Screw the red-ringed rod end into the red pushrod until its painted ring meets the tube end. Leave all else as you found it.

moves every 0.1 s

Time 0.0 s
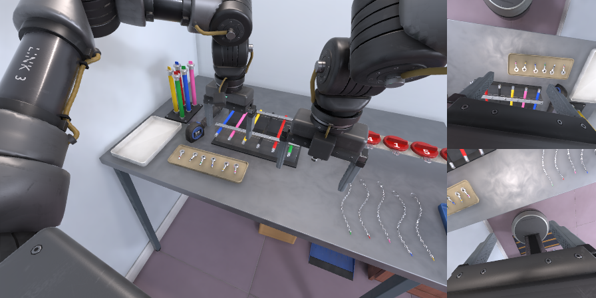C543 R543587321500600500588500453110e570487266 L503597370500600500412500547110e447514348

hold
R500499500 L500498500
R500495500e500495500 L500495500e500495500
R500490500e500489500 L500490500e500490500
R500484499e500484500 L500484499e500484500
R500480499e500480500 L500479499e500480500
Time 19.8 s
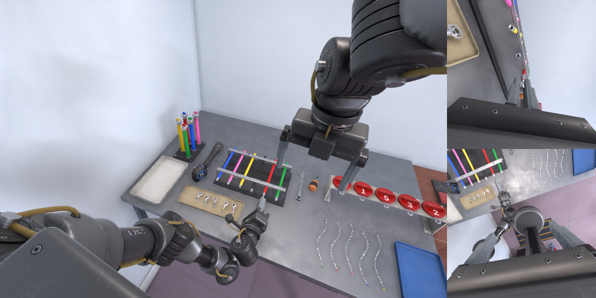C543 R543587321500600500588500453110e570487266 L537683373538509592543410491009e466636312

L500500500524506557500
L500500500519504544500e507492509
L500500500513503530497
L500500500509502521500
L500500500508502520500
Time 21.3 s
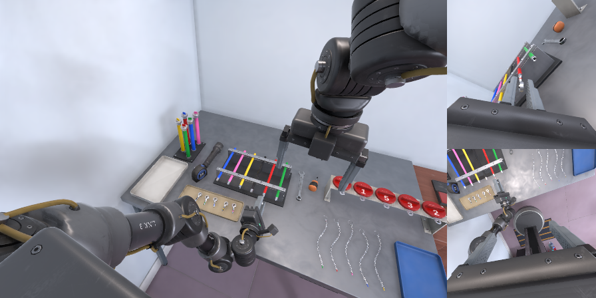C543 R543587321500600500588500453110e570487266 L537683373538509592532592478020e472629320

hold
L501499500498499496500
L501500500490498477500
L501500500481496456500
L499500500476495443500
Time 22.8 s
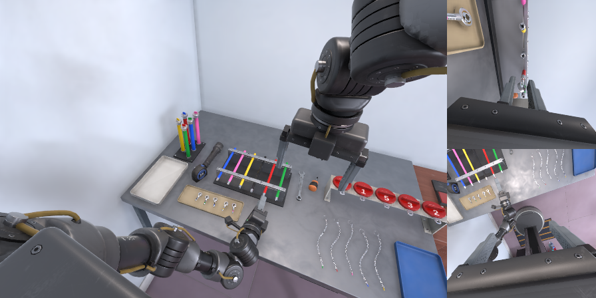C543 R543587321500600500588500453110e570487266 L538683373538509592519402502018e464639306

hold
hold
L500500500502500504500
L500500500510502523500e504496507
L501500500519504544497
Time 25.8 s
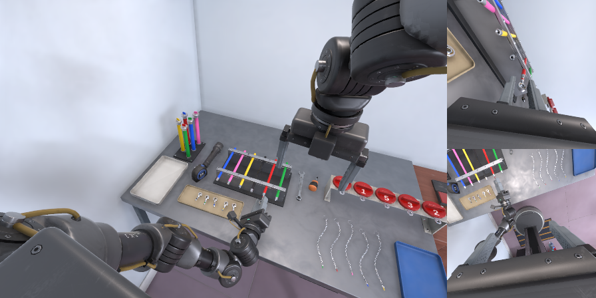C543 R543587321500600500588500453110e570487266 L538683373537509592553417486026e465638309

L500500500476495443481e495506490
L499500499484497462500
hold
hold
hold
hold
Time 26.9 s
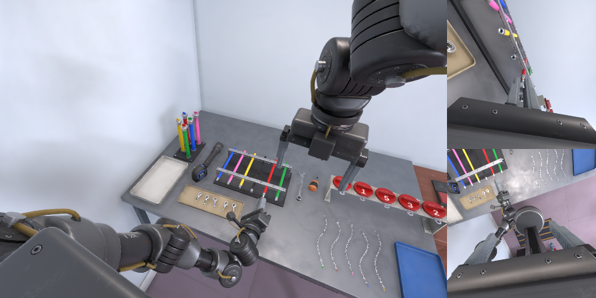C543 R543587321500600500588500453110e570487266 L537683373538509592557419484009e464638308

L500500500525506560500
L500500500526506560500
L500501500526506560500
L500501500526506560500e509491511
L500501500525505560500
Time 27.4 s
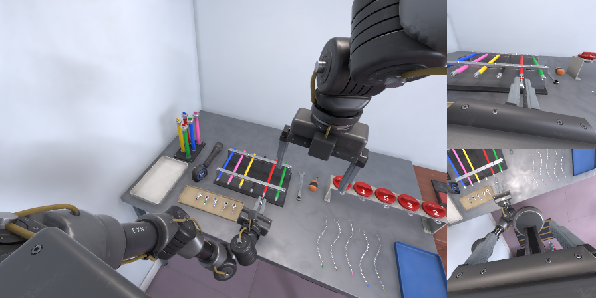C543 R543587321500600500588500453110e570487266 L538683373538508592588528461009e468634315

L500501500525505560500
L500501500525506560500
L500501500524506557517
L500500500516504539500
hold
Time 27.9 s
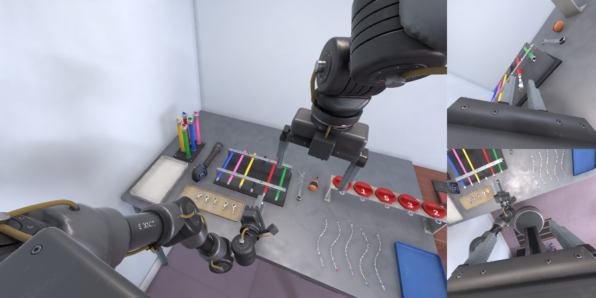C543 R543587321500600500588500453110e570487266 L537683373538509592532592478024e471629319

L500499500
L500500499500500500500
hold
hold
L500500500
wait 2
L500500500490498477500e498503497
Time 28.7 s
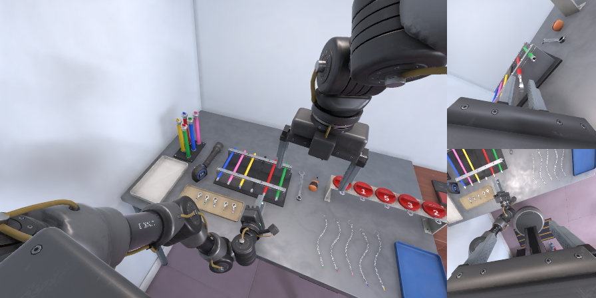C543 R543587321500600500588500453110e570487266 L538683373538509592529593479026e472629319

L500500500481495454500
L500501500475494441500
L500500500475494440500
L499499500475494439500e492509491
L499500499475494440500
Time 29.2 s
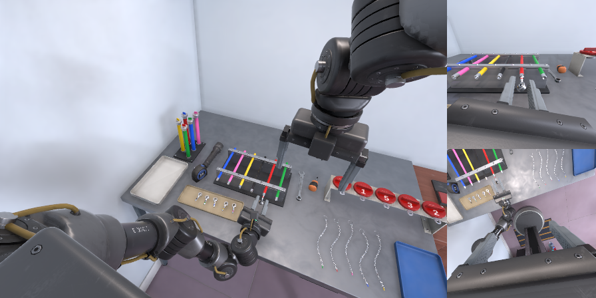C543 R543587321500600500588500453110e570487266 L538683373537509592590523462026e468634314

L500500499475495440500
L500500500474495439500
L500500500474494439500
L500500499475494441500e495507489
L500500499475494440500
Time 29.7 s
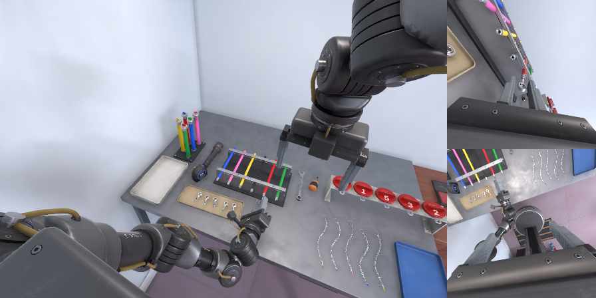C543 R543587321500600500588500453110e570487266 L538683373538509592554417486026e465638309

L500499500477495444481
L500500500484496462500
L500499500493498483500
hold
hold
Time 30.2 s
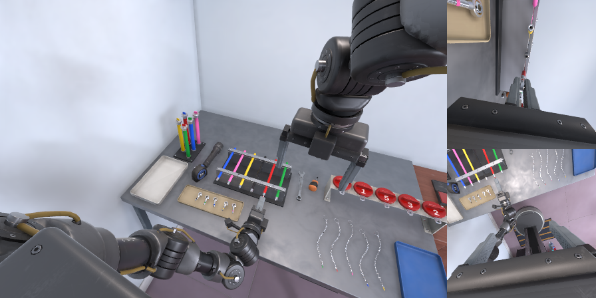C543 R543587321500600500588500453110e570487266 L538683373537509592512401504009e464640305

hold
L500501500501501504497
L500501500509503523504
L500501500519504545500e504492510
L500501500524505557500
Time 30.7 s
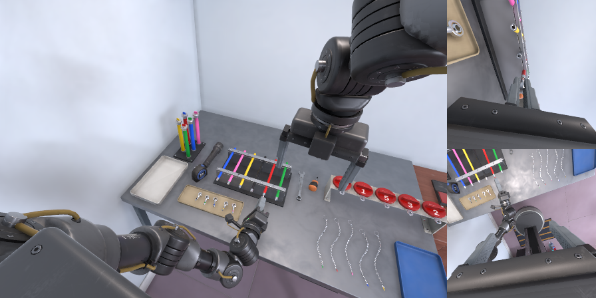C543 R543587321500600500588500453110e570487266 L538683373538509592549413488009e464639308

L500501500526506561500
L500501499525506560500
L500501500525506561500e507491513
L500501500526506561500
L500501500526506561500
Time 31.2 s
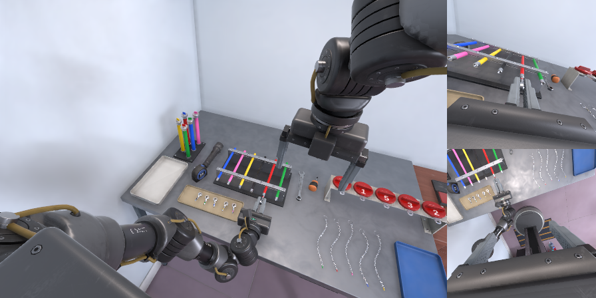C543 R543587321500600500588500453110e570487266 L538683373538508592592506461009e467635313

L500501500526506561500
L500501499525506560500e509489513
L500501499525506560500
L500501500524505557517
L500501500516503537500
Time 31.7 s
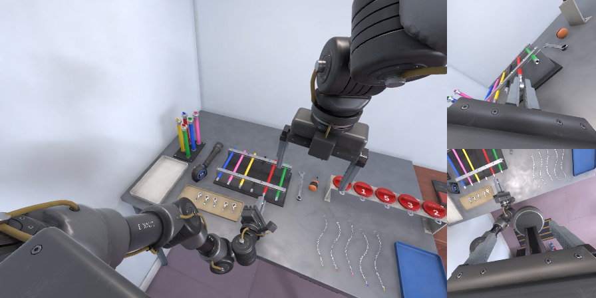C543 R543587321500600500588500453110e570487266 L538683373538508592536590477009e471630319

L500501500507502517500
hold
hold
hold
L500499500
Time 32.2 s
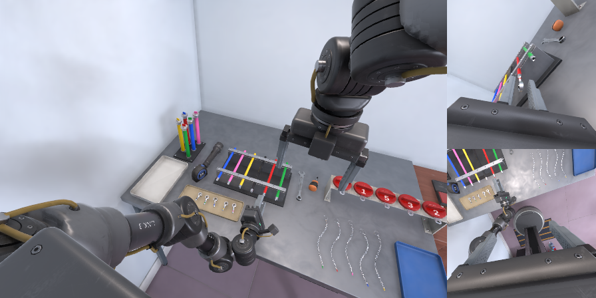C543 R543587321500600500588499453110e570487266 L538683373538509592530593479026e472629319

hold
L500499499498499496500
L500500500490497478500
L500500500481496456500
L499500500476495443500e492510490
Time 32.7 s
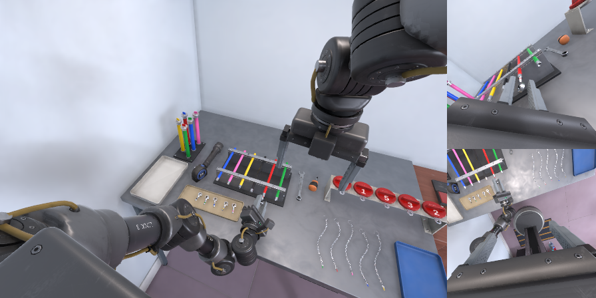C543 R543587321500600500588500453110e570487266 L538683373538509592563571467026e470630318

L499500500475494440500
L500500500475494440500
L500500499475494440500
L500500499475494440500e494509489
L500500500474494439500
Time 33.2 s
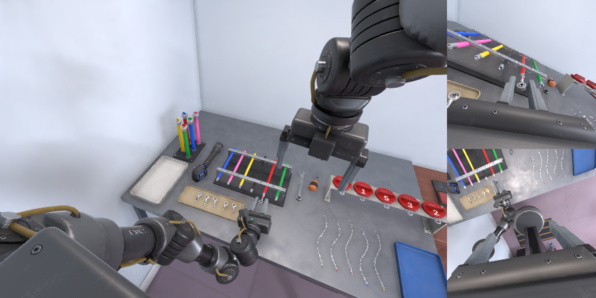C543 R543587321500600500588500453110e570487266 L538683373538509592589469467026e467635312

L500500500475494440500
L500500500474494439500
L500499499475494439500e495507489
L500499500476495443481
L500500499484497463500
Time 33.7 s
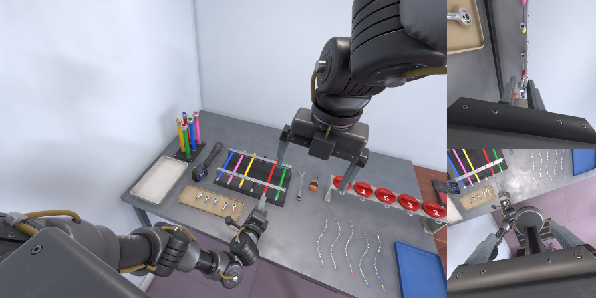C543 R543587321500600500588500453110e570487266 L538683373538509592519402502016e464639307

L500500500493499484500
hold
L500500500502500504500
L500500500510502524500
L500500500519504545497
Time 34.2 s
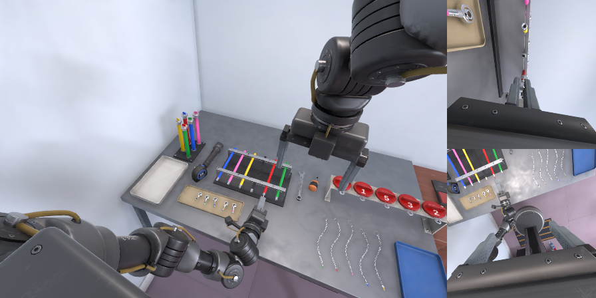C543 R543587321500600500588500453110e570487266 L538683373538509592531405497009e464639307

L500501500524506557504
L500500500526506560500e507491513
L500500500526506561500
L500500500526506561500
L500500500526506561500
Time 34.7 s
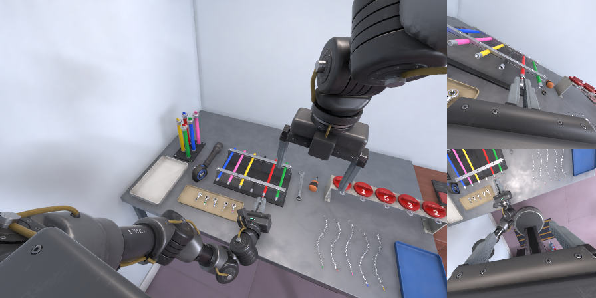C543 R543587321500600500588500453110e570487266 L538683373538509592592484464009e466635312

L500500500525506559500e509490511
L500500500526505560500
L500501499526506561500
L500501499525506560500
L500501499523506557517e509488513
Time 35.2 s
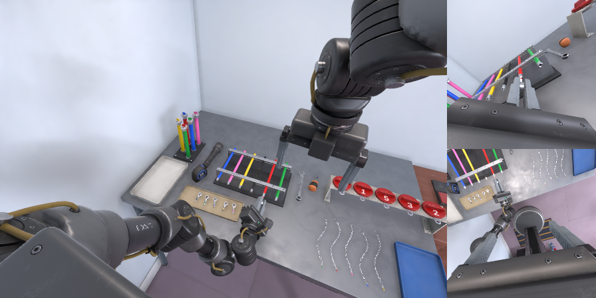C543 R543587321500600500588500453110e570487266 L538683373538509592551581471009e470631317

L500500499516503537500
L500500499507502517500
hold
L500499501498500496500
L500500500490497476500
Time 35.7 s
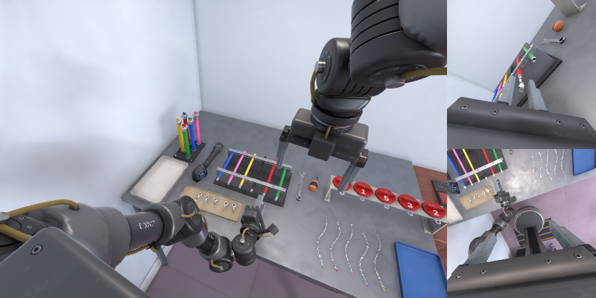C543 R543587321500600500588500453110e570487266 L538683373538509592533592478026e472629320

L500500500481495455500
L500500500476494443500
L500500500475495440500e491510491
L500500500475495439500
L500500500475494440500
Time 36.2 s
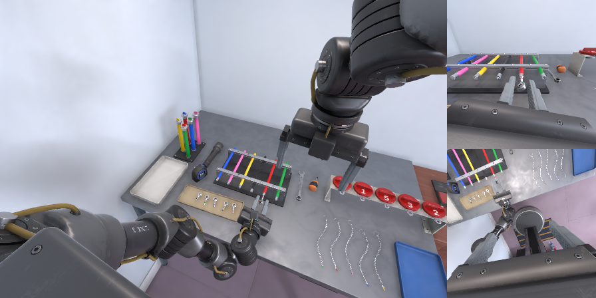C543 R543587321500600500588500453110e570487266 L538683374538509592591512461026e468633315

L500500500475494440500
L500499499474494439500
L500499499475494440500e494507491
L500500500475494440500
L500501500475494440500
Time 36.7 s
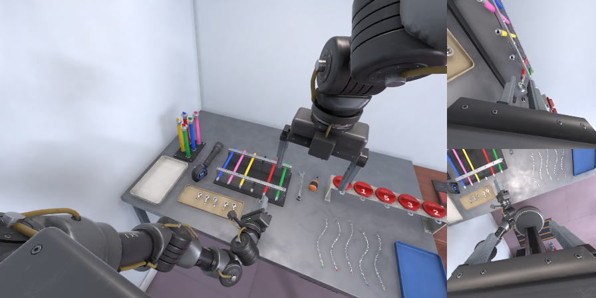C543 R543587321500600500588500453110e570487266 L538683374537509592553416487026e465638309

L499500499476495444481
L500499499484497463500
L500500500493499484500
L500500500
hold
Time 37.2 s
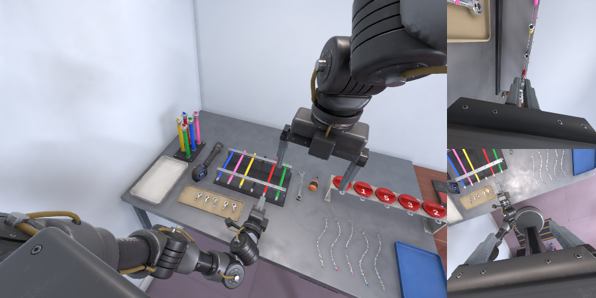C543 R543587321500600500588500453110e570487266 L538683373538509592512401505009e463640306

hold
L499500500500500500497
L499500500500500500504
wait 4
L499501500510502523500e505495506
L499501500520504546500
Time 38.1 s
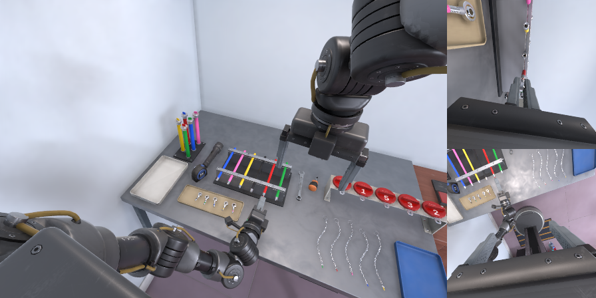C543 R543587321500600500588500453110e569487266 L538683373538509592520402501009e463639306

L499501500525505560500
L499501500525505560500
L499500500526506561500
L499500500526506561500e506491514
L500500500525506560500
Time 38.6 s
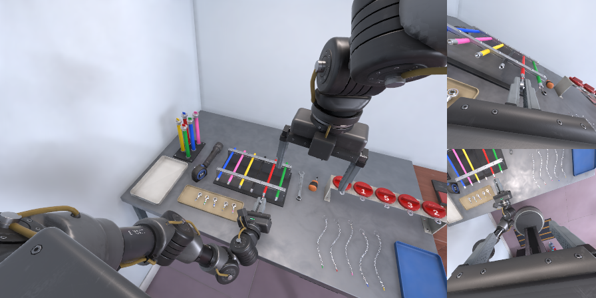C543 R543587321500600500588500453110e569487266 L537683373538509592592484464009e466635312

L500500500525506560500
L500500500526506561500
L500500500526506561500e510489511
L500500500526506560500
L500500500524506557517
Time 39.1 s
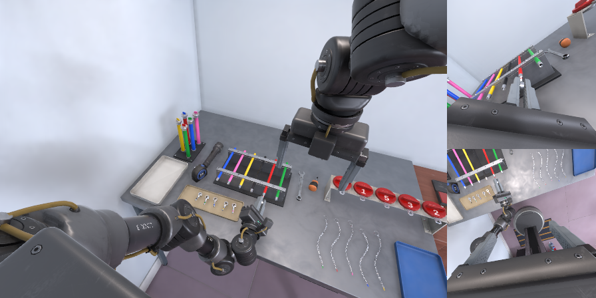C543 R543587321500600500588500453110e569487266 L537683373538508592551581472009e470631318

L500500500516504538500
L500501500507501517500
L500501500501500503500
hold
hold
